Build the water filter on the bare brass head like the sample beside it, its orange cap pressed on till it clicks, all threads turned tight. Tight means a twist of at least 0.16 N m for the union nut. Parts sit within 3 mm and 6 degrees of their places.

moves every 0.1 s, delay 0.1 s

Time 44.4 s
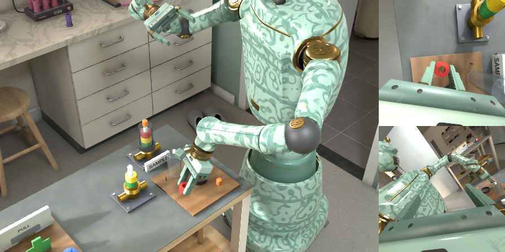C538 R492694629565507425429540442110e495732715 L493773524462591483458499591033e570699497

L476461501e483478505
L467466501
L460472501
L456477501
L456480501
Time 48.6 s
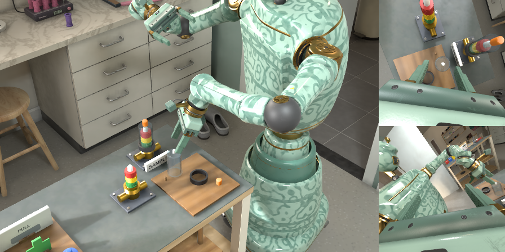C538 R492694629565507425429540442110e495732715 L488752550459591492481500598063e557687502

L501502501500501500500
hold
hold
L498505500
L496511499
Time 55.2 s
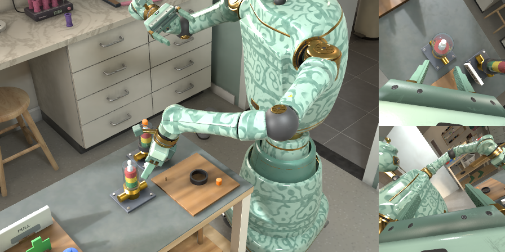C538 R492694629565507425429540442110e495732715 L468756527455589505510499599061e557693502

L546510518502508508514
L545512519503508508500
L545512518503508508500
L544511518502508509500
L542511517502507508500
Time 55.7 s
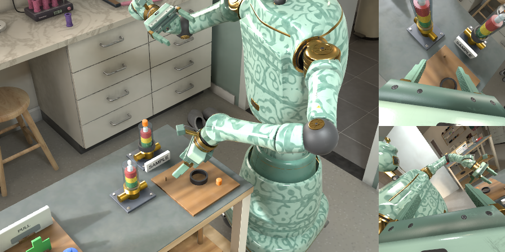C538 R492694629565507425429540442110e495732716 L492762536443581515525499597075e580698493

L536511515502506506500
L528511511502505505500
L516510507
L506509503501501501500
L501506501
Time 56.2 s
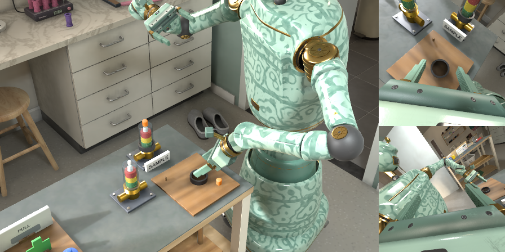C538 R492694629565507425429540442110e495732716 L507768542438575522533500595075e596702492

hold
hold
hold
L499505500
L497512501e493503500
L495518502e487507502
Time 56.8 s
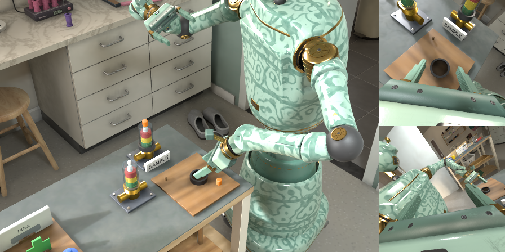C538 R492694629565507425429540442110e495732715 L506770542438575522533500594075e596703492

L494520502499500501500
L496518501
L499512500500500500500
L500506501
hold
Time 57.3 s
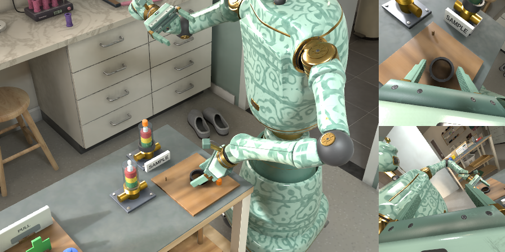C538 R492694629565507425429540442110e495732715 L504780542437575522533500594075e591707493

hold
L501499500500500500460
L501500500500500500460
L500500500500500500460
L500500500500500500490
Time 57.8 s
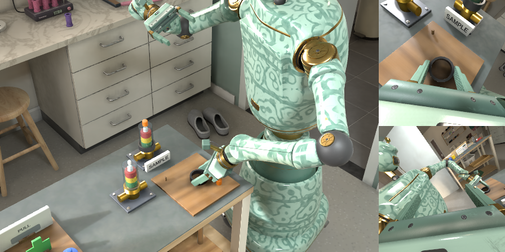C538 R492694629565507425429540442110e495732715 L504780542437575522533500594058e591708493

L500500500500500500490
L501500500500500500490
hold
hold
L500500500
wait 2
L500494500
L500486500500499500500
L500473500500498500500
L500462500500497500500
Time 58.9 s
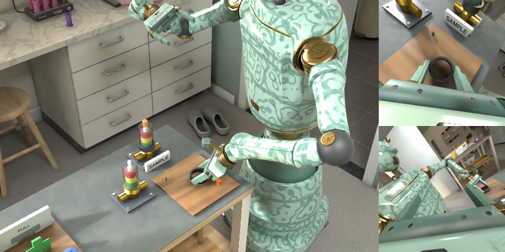C538 R492694629565507425429540442110e495732715 L504778542437575521532500595058e592706493

L500454500500496500500
L499450500500496500500e505479497
L493450498500494500500e498479498
L485454495500492500500
L473462491499489500500
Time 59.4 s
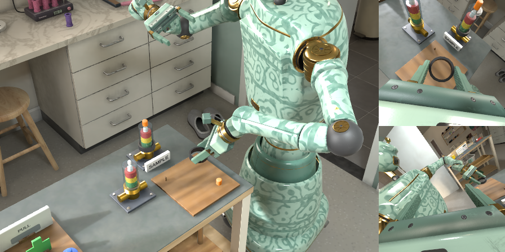C538 R492694629565507425429540442110e495732715 L502750542435575516523500597058e593695492

L462472487499486500500
L454484485500484501500
L452494484500484501500e458498508
L451499483500483501500e457498511
L450499482499483501500
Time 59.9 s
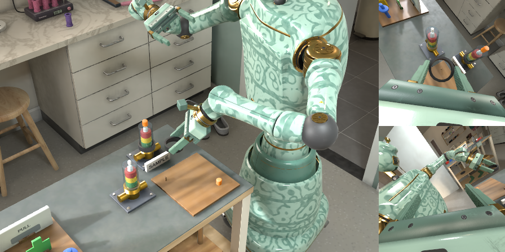C538 R492694629565507425429540442110e495732715 L482740535434575500499499600058e577693494

L451499483499484501500
L454500484499485501500
L462501486500487501500
L470501489500489501500
L482503493499493500500
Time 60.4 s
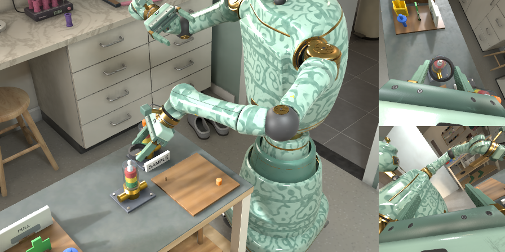C538 R492694629565507425429540442110e495732715 L458740527436575481471499596058e556693503

L491506497499497500500
L497505499
hold
L501500500
hold
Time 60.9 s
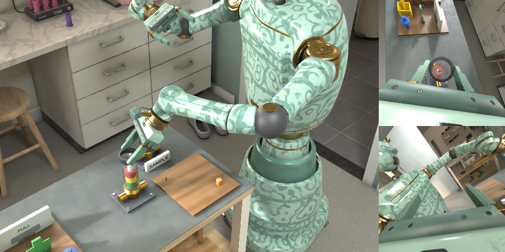C538 R492694629565507425429540442110e495732715 L452742525437575477465500594058e551695506

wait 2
L501504500
L501509499
L501513499
L501515500
L501520500
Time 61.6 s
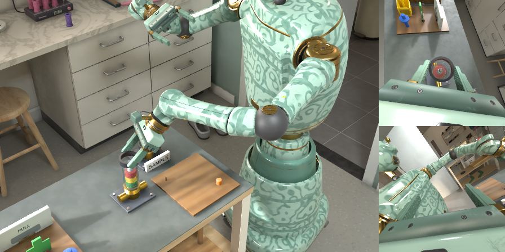C538 R492694629565507425429540442110e495732715 L452746524438575477465500594058e551697506

L500525500501500501500
L500531500e499514503
L500533501
L501527501
L501521501
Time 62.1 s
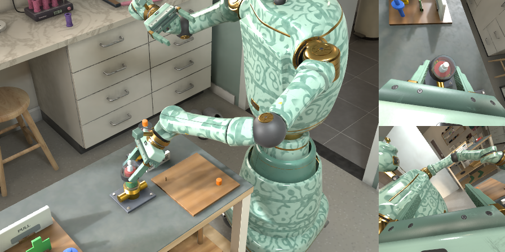C538 R492694629565507425429540442110e495732715 L452762524437574477465499594058e551706508

L501515500
L500509500
L500504500
hold
hold
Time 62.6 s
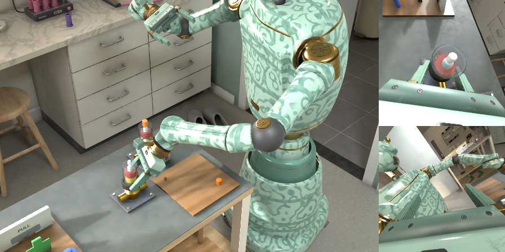C538 R492694629565507425429540442110e495732715 L452768524437574477465499594058e550708509

L501501500500502500500
L501501500499504501500
L500501500500508501500
L500502500500514500500
L500503501500519499500
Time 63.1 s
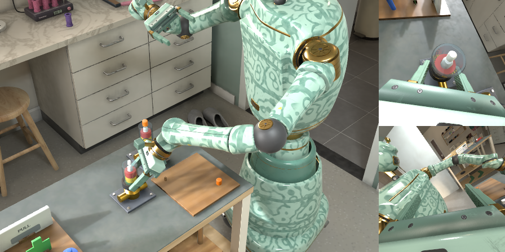C538 R492694629565507425429540442110e495732715 L452768524434573482474500596058e552709508

L501503501500524499500
L501501502500527500500
L501501502500528500500
L501501501500527500500
L501500501500527500500
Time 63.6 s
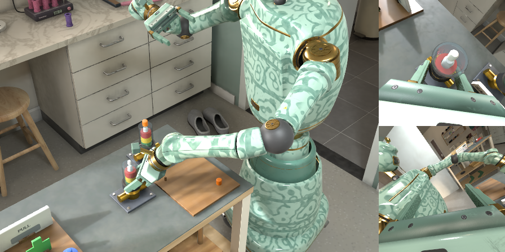C538 R492694629565507425429540442110e495732715 L452769525434574514521500598058e556706505

L501500501500526500500
L501500501500528500500
L501500501500531500500
L501500501501529500500
L501500501501521500500
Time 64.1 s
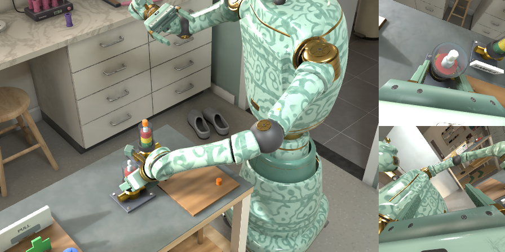C538 R492694629565507424429540442110e495732716 L453769526453574549572500569058e547710513

L500500500500509500511
L500499500500497499500
L500499500499485499500
L500500499499474499500
L500499499500469500500
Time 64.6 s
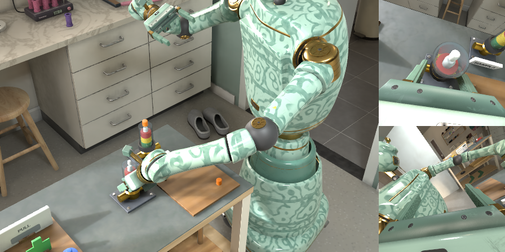C538 R492694629565507425429540442110e495732715 L453769525449575541563500578069e550710510

L500498499501470501500
L500499499501472500500
L500499500500473500500
L500499500500473500500
L500499499501473500500
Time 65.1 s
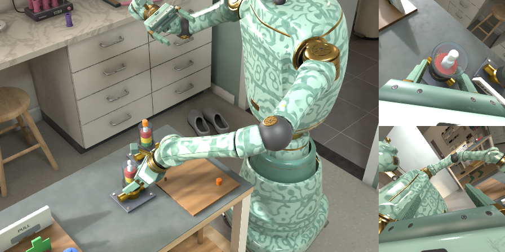C538 R492694629565507425429540442110e495732715 L452769525435575513520500598069e555704505

L499500498501469500500
L499499497500464500500
L499498498500462501500
L500498498500461501500
L501500498500461500500e466488528
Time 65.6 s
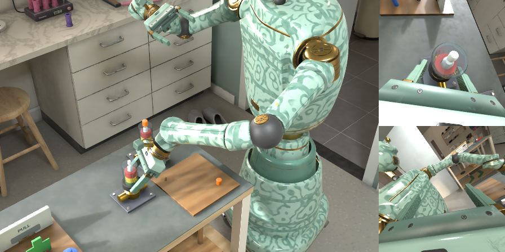C538 R492694629565507425429540442110e495732715 L452769524438574474460499591069e549706509

L502501498500461499500e459476536
L502500498499461499500e459475543
L503499498499462499500e465486546
L502498498499462499500
L502498499500465499500
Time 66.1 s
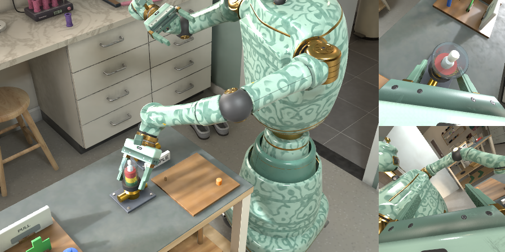C538 R492694629565507425429540442110e495732715 L453769523470574440410498543069e531698529

L503500501501473500500
L503499502500482500500
R501499500 L502499501500490500500
hold
hold
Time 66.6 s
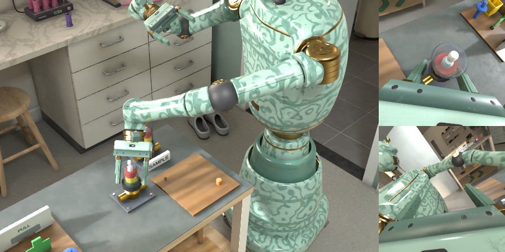C538 R492694629565507425429540442110e495732715 L454769524494575434400498507069e523702547

hold
L500500500500505500486
L500499500500512500500
L500499499500522500500
L498499500500530500500
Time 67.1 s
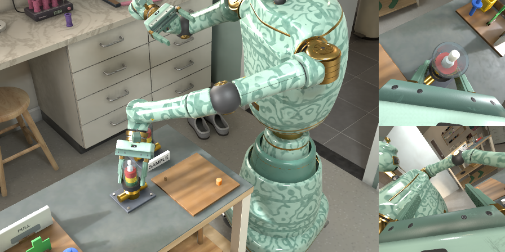C538 R492694629565507425429540442110e495732716 L454769524486575435402499519059e524701543

L498499500500535500500
L498499500500537500500
L498498501500538500500
L498498501500538501500
L499498501500537501500e528497470
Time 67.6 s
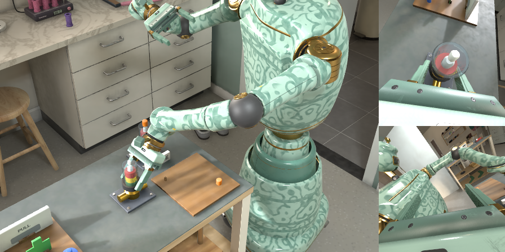C538 R492694629565507424429540442110e495732716 L453769524449575458435499576059e536696520

L499499502499538501500
L499499502499538500500
L500499502499537500500
L500499502499530500500
L500498502500523500500e505497496
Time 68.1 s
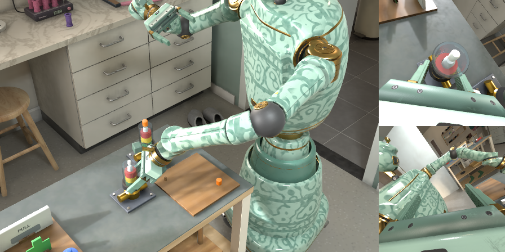C538 R492694629565507424429540442110e495732716 L452769525433574503504499600059e549693508

L499497502500520501500e505508496
L498497502500519501500
L498497503499521501500
L498496503499522502500
L498496503500522502500e500525505
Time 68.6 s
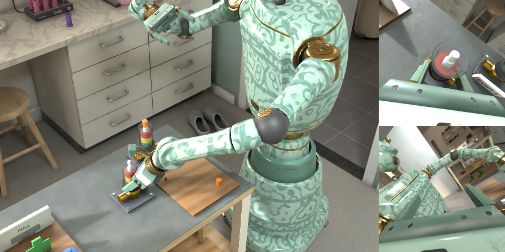C538 R492694629565507425429540442110e495732715 L452769525439575525538499593059e552699506

L499496502500525502500
L499497502500530502500
L499497502500527502500
L499497502500518502510
L498497502500505502500
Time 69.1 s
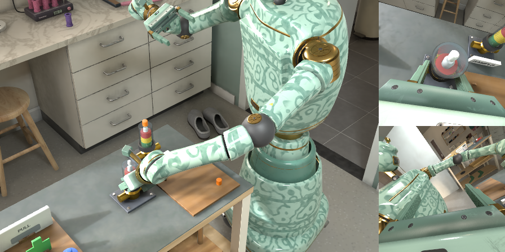C538 R492694629565507424429540442110e495732716 L453769526457574551576500565059e545708514

L498497501500494501500
L498498500500482500500
L498498499500472500500
L498498499500470501500
L500499499500474500500e510480488
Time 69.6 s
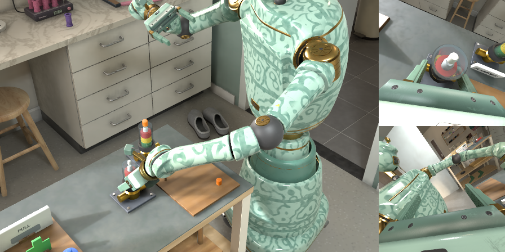C538 R492694629565507424429540442110e495732715 L452769526445574537556500583069e550707510

L501499499501477500500
L501500498501478500500
L501501499500478500500e495481501
L500500500500479500500
L500499499501479500500
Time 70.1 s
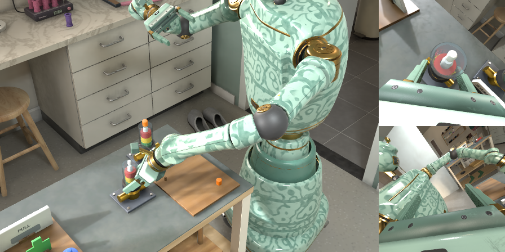C538 R492694629565507425429540442110e495732715 L452769526433574509514500599069e551695507

L500499498501474500500
L500499498500467500500
L499498498500463500500e482506515
L500498497500462501500
L501499497500461500500
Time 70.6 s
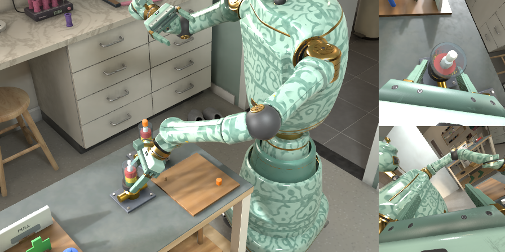C538 R492694629565507425429540442110e495732715 L452769525439574471456498590069e544699512

L502500498500461499500e467494534
L503501498499461499500e464488541
L502499498499462500500
L502499499500462500500
L503499499500464499500
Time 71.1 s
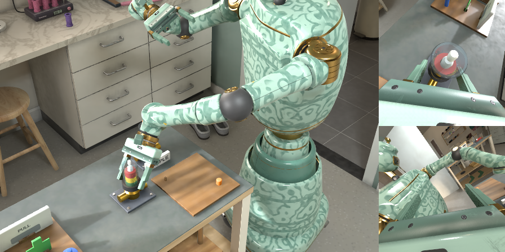C538 R492694629565507425429540442110e494732715 L453769524468574441411498545069e531697528

L503499500500471499500
L502500501500481499486
L502500501500493500500
L500499501500505501500
L499500500500516500500
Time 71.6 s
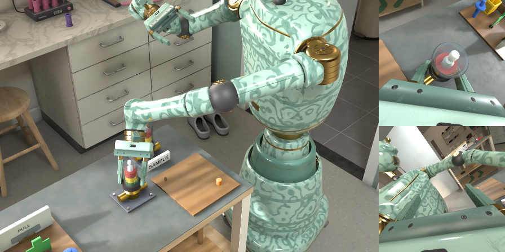C538 R492694629565507425429540442110e494732715 L454769524492575434401499511058e523702545

L498500500500527500500
L498500500500534500500
L498500501500537500500
L498500501500538500500
L498500501500538500500
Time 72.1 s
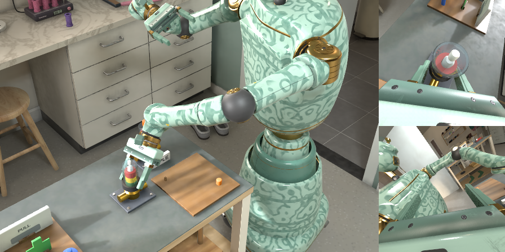C538 R492694629565507424429540442110e495732715 L453769524458574448422499562058e532696526

L498500502500537500500e527496470
L498500502500538500500
L499500502499538500500
L500500502499538500500
L500500502500532500500
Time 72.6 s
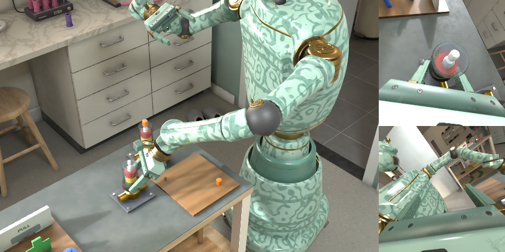C538 R492694629565507424429540442110e495732716 L452769525434574493489499599058e548694508

L500500502500525500500e503494497
L499499502500520501500e502500498
L498499503500518501500e503509498
L498498503500519501500
L498498503500521501500
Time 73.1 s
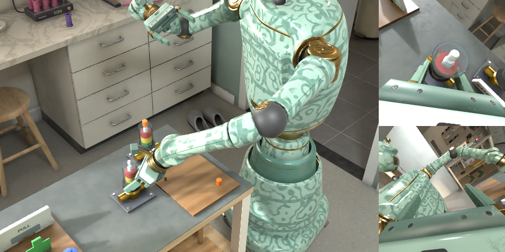C538 R492694629565507425429540442110e495732715 L452769525435574517525500597058e550694507

L498497503500522502500e504531502
L498497503500523502500
L498498502500527501500
L499498503500529501500
L499497503500523502500
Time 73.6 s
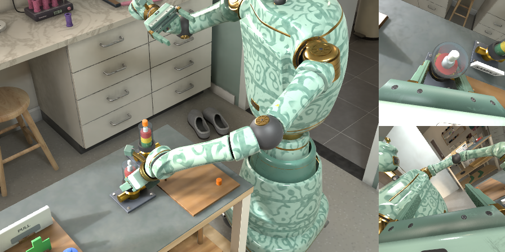C538 R492694629565507424429540442110e495732716 L453769526451575544566500575058e549706510

L498497502500513502511
L498497502500501502500
L498498501500490501500
L500501498500478500500
L500500498500470500500
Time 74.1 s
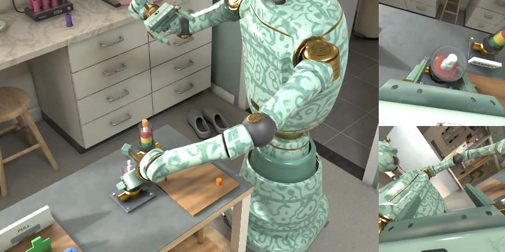C538 R492694629565507424429540442110e495732716 L452769526450575544566501575069e548707511

L500499499501471501500
L499499500501475501500e508487491
L500500499501476500500
L501499499501476499500e499485498
L500499500501476499500
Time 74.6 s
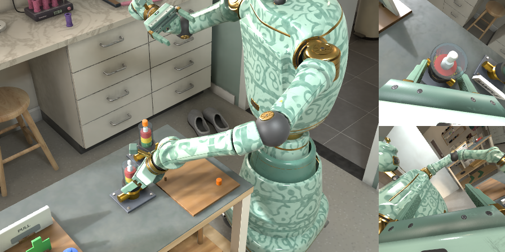C538 R492694629565507425429540442110e495732715 L452769525435574516524500597069e553699506

L499499499500477500500
L500499498500473500500
L500499497500466501500
L500498497500462501500e482506514
L500499498500462500500
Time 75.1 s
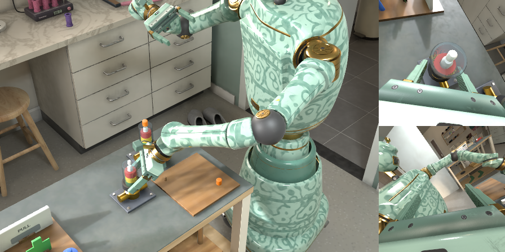C538 R492694629565507425429540442110e495732715 L452769525436574480468499595069e548701509

L500500498500462500500e468493528
L502501498500461500500e462483537
L503499497499461500500e464484541
L503498498499462499500
L502499498500463499500
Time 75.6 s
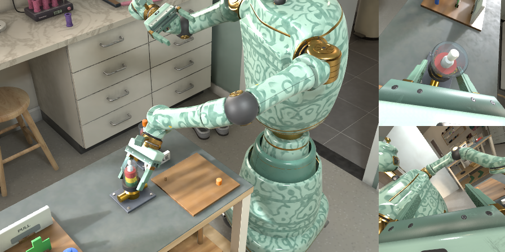C538 R492694629565507425429540442110e495732715 L452769524460574446418498558069e534697524

L502500499501464499500
L503500501500470499500
L503499502500480500500
L502500501500489500500
hold
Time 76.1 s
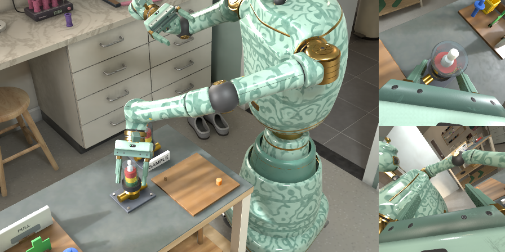C538 R492694629565507425429540442110e495732715 L453769524493575434400498509069e523702545

L501500500
L501499500
L501499500500500500486
L500499499500503500500
L501500499500508500500
